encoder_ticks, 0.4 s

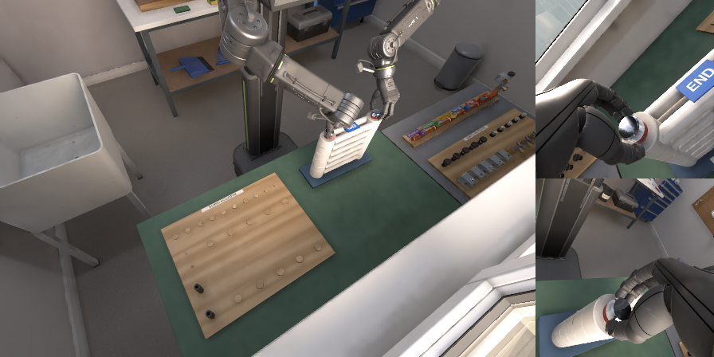R joints 79 27 -106 68 127 -73 -105, 494 -107 1031, 0 -1 -100, -69 72 -1, 27, tips 13 17 104, 20 57 105, 5 57 106, -9 33 56, -18 32 50. L joints 75 38 -107 110 30 -63 88, 503 95 1029, -1 -1 -100, -100 10 1, 37, tips 12 -15 105, 20 -64 106, 5 -64 105, -8 -33 56, -18 -33 50. Torso joints 927. Base. Camera 885 -584 1642, -46 29 -84, 51 86 2
2944,2358,847,2819,3491,1219,851,27,13,17,104,20,57,105,5,57,106,-9,33,56,-18,32,50,2906,2480,836,3298,2390,1328,3044,37,12,-15,105,20,-64,106,5,-64,105,-8,-33,56,-18,-33,50,927,0,0,2048

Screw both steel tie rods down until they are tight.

2941,2416,852,2896,3485,1338,1004,9,14,34,100,19,50,103,5,49,102,-9,33,53,-17,32,48,2906,2480,836,3298,2390,1328,3044,37,12,-15,104,20,-64,105,5,-65,105,-9,-33,56,-18,-33,50,927,0,0,2048
